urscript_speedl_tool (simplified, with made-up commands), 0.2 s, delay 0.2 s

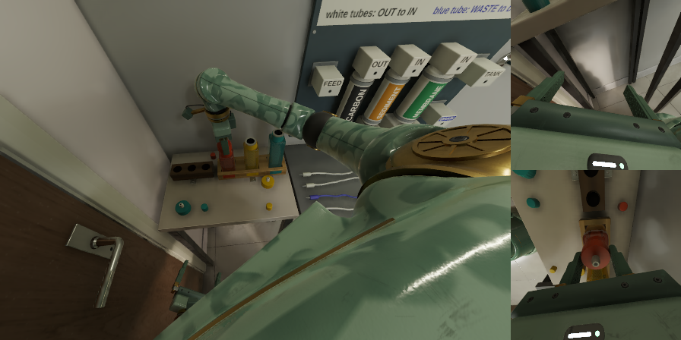R -104 460 437, 1 100 0, -27 0 96, 48. L -177 702 92, 5 39 92, 86 46 -24, 110. Base. Head -39 54. Camera 1428, 0 81 59, 100 0 0

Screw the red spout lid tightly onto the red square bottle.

right: speedl(in_tool([0.000, 0.002, 0.027, 0.00, 0.00, 0.00]), a=5)
right: rq_move(168)
left: speedl(in_tool([0.000, 0.000, 0.000, 0.00, 0.00, 0.00]), a=5)
left: rq_move(0)
set_base([0.000, 0.000, 0.00])
set_head([0.00, 0.00])
